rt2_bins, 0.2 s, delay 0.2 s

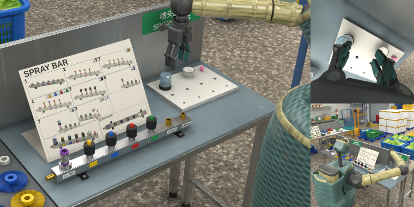R 795 -293 113, 1 0 -100, 4 -100 0, 66. Base. Camera -344 1092 1050, 56 -63 -54, -72 -69 4

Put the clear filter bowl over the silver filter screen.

0 129 148 128 128 128 128 104 128 128 128
